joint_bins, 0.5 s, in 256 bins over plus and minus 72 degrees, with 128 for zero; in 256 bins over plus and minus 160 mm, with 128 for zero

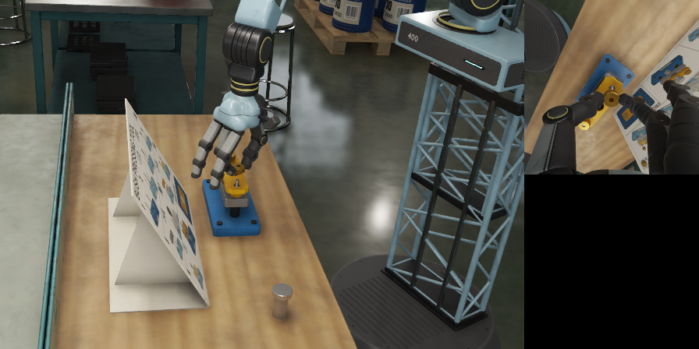R joints 19 52 26 102 -37 36 20, 728 6 163, -1 0 -100, 98 17 -1, 23, tips 0 -25 175, 30 95 176, 0 22 178, -30 96 176. Torso joints 701. Camera 1528 1166 928, -52 -70 -49, -83 56 9

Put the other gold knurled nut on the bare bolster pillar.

128 129 128 128 127 127 127 15 128 128 128 128 128 128 128 128 128 128 128 128 128
